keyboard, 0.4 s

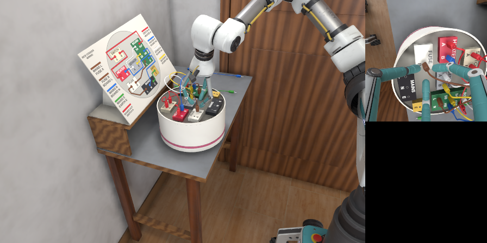R 18 600 886, -11 98 18, -54 -21 81, 26, tips 0 -19 199, 17 10 199, -17 10 199. Base. Camera 1553, -4 61 79, 100 7 0

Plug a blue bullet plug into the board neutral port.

> d2 r30 s2 x1
